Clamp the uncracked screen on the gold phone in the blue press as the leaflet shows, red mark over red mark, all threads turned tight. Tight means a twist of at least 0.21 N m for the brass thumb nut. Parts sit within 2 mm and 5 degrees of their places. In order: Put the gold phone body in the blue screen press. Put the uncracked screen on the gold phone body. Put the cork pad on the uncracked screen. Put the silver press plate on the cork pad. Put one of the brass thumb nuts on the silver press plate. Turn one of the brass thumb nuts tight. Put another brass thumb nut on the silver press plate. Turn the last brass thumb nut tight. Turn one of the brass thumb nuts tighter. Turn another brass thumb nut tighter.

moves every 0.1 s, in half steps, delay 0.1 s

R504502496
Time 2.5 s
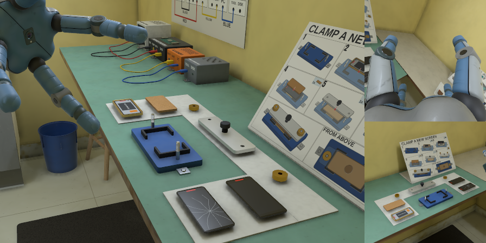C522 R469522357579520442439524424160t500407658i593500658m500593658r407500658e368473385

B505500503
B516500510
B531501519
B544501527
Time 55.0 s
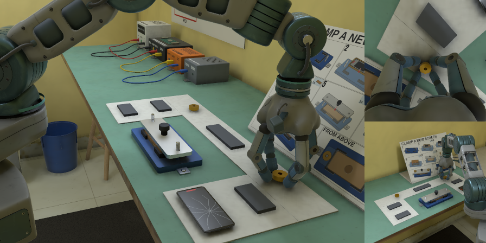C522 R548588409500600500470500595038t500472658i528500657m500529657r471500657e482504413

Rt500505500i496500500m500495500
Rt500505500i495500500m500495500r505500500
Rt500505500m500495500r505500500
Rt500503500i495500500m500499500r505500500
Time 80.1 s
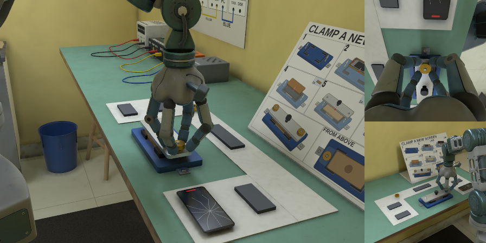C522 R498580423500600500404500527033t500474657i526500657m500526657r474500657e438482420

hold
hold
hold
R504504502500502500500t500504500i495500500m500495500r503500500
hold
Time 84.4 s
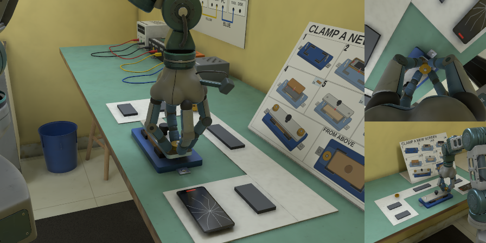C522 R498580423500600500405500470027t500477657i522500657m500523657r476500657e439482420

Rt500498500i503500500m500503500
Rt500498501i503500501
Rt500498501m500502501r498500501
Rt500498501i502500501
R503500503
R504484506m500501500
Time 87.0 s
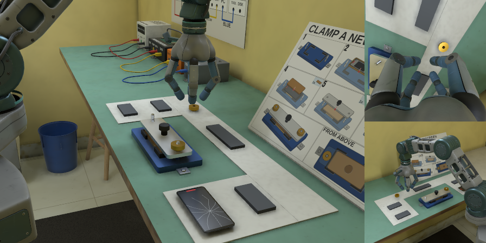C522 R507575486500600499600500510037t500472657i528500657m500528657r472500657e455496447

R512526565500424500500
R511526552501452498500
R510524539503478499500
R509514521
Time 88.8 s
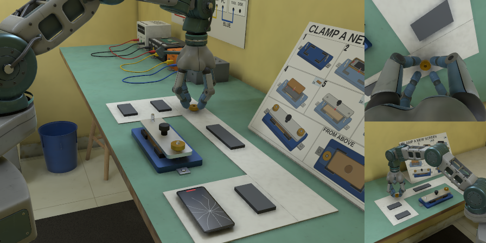C522 R509586501500600500579500561037t500472657i528500657m500528657r472500657e461507456

R504512506
hold
hold
hold
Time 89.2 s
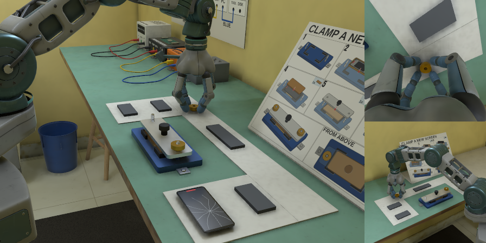C522 R509588501500600500579500561037t500472657i528500657m500528657r472500657e462507456

Rt500504500i495500500m500495500r505500500
hold
Rt500505500i495500500m500495500r505500500
Rt500505500i495500500m500495500r505500500
Rt500505500i498500500m500498500r505500500
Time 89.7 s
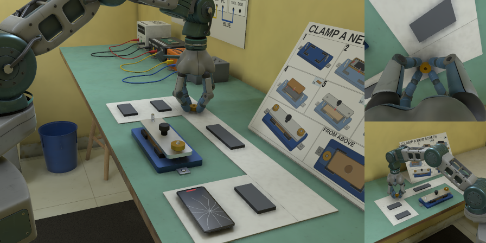C522 R509588501500600500579499561029t500476657i524500657m500524658r476500657e462507456

Rt500501500i497500499m500497499r503500499
Rt500504497i492500496m500491496r508500496
Rt500507496i487500494m500487494r512500494
Rt500506497i490500495m500490495r509500495
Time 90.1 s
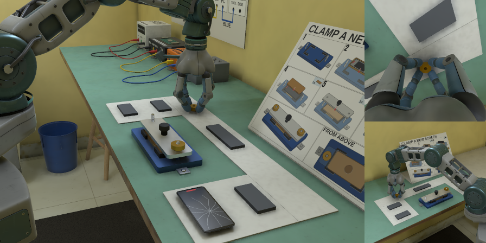C522 R509588501500600500579500561026t500478657i523500657m500523658r478500658e462507456

Rt500505498
Rr509500496
Rm500490496
hold
Ri490500496r510500496
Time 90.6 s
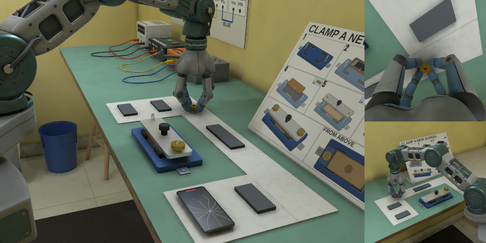C522 R509588501500600500579500561025t500478657i522500657m500523657r478500657e462507456

Rt500506497m500489495
Ri489500495r511500495
Rm500488495
hold
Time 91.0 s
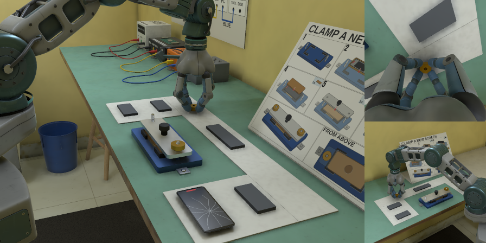C522 R509588501500600500579500561025t500479656i522500657m500523657r478500657e462507456

R503496499500496500500i488500495r511500495
R496482490500488500500r512500495
R486472477499466502500t500507497m500487494
R479468466497434501500r512500494
R474472459498410499500i487500494m500486494r513500494
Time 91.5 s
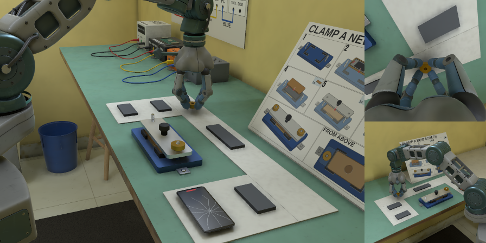C522 R507584498500600500571499570025t500479656i522500657m500522657r479500657e459503454

R471474456500398500500
R470478453499394502500
R470480451497392501500e441440450
R470482453497392501500e438444451
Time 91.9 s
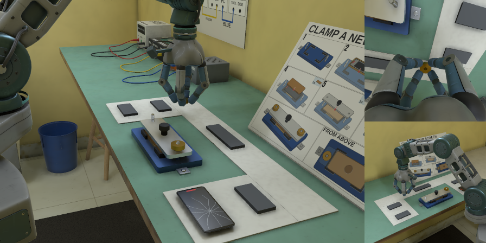C522 R501579488500600501510499600025t500479656i522500657m500522657r479500657e453492446

R467484454497392501500e439446449
R471486454498392499500e441448448
R471488454497392501500e440452445
R469488455497392501500e440456445
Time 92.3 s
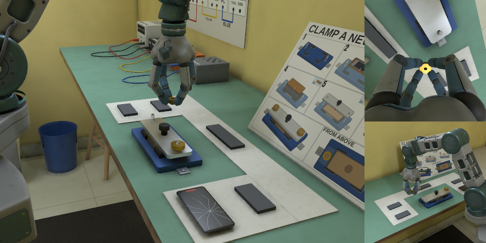C522 R494575478500600501437500577025t500479656i522500657m500522657r479500657e445484439

R470490453497392501500e438460445
R471492454499396502500e438464445
R473494456499404502500
R476502464498426499500
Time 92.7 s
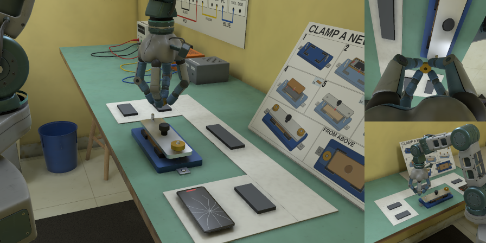C522 R487572467500600500401500511025t500479656i522500657m500522657r479500657e438478432

R485514474498456499500
R493516486499482502500
R500510496
hold
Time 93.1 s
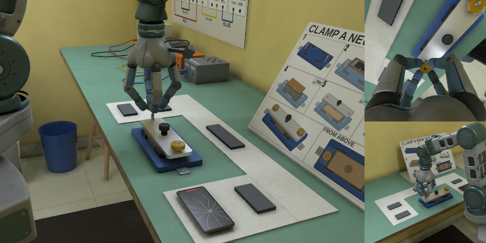C522 R483574461500600500403500475025t500479656i522500657m500522657r479500657e434476428

hold
hold
hold
R504504502500488500500
R504506502500476500500
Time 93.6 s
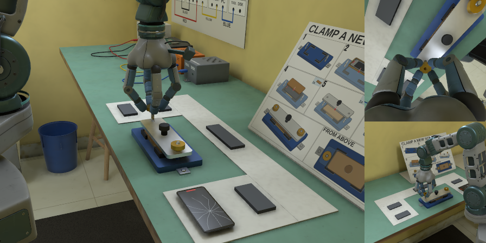C522 R483574461500600500403500475025t500479656i522500657m500522657r479500657e434476428

R504510502500480500500
R503512503
R501514503500498500500
R501514503
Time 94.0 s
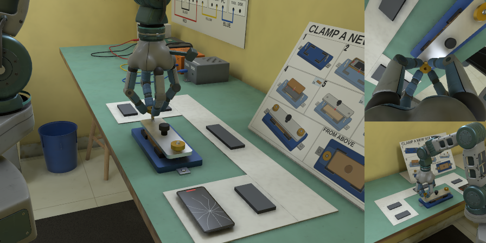C522 R483575461500600500407500463025t500479656i522500657m500522657r479500657e435476428

hold
R504504502
hold
hold
R504508502i485501493m501485493
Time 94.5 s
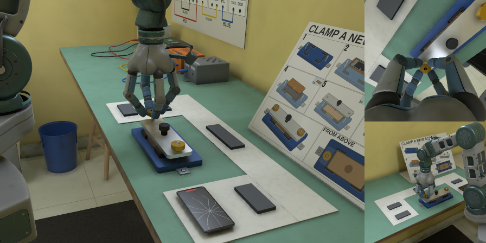C522 R483577461500600500407500463024t500479656i522500657m500522657r479500657e436476428

R504514502m501485492r514501493
R503514503m501485492
R503510503498508499500m501485493
R504506502500550500500
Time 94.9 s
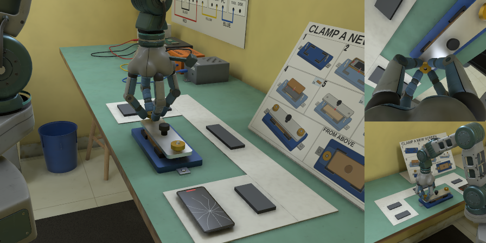C522 R483578461500600500407500463024t500479656i522500657m500522657r479500657e436477429

R502504501500594500500
R504504502500618500500
R504504502500624500500
R504504502500624500500
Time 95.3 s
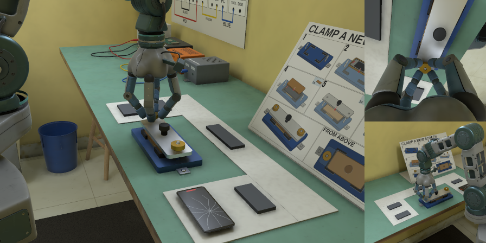C522 R483579461500600500402500518024t500478656i522500657m500522657r479500657e436477430

R504504502500624500500
R502504501500624500500
R502504501500626500500e461496489
R502504501500626500500
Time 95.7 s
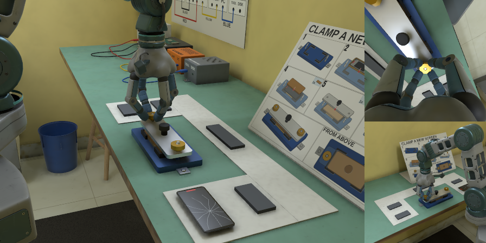C522 R483579461501600500453500588024t500479656i522500657m500522657r479500657e435478430

R502504501500624500500
R504504502500624500500
R502504501500624500500
R502504501500624500500
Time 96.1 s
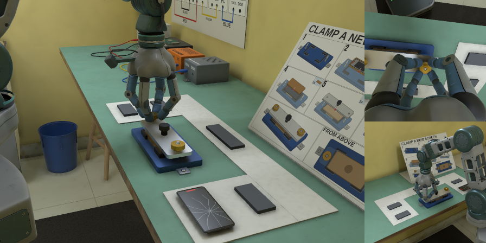C522 R483579461501600500540500592024t500479656i522500657m500522657r479500657e433479431

R502504501502624501500
R502504501502624501500
R502504501500624500500
R502504501499624502500
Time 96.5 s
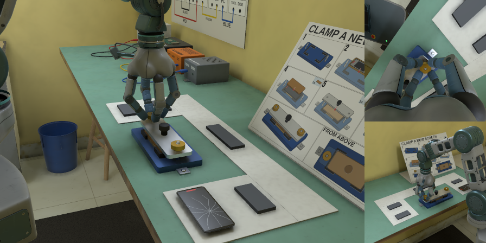C522 R483579461501600500596499526024t500479656i522500657m500522657r479500657e433479432

R502504501500624500500
R502504501500624500500
R502504501500624500500
R504504502500624500500e467494484
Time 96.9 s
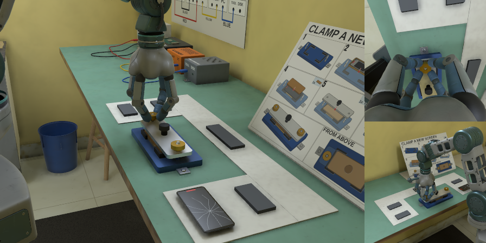C522 R483579461501600500581499441024t500479656i522500657m500522657r479500657e432480432

R502504501500624500500
R502504501500624500500
R504504502500624500500
R504504502500624500500
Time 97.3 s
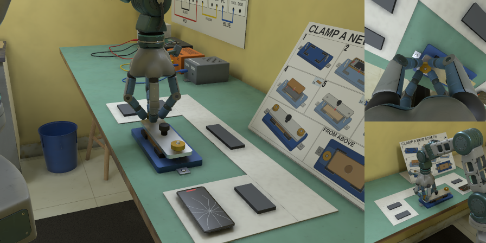C522 R483579461500600500505500400024t500478657i522500657m500521657r479500657e432481432

R504504502500616500500
R504504502500576500500
hold
hold
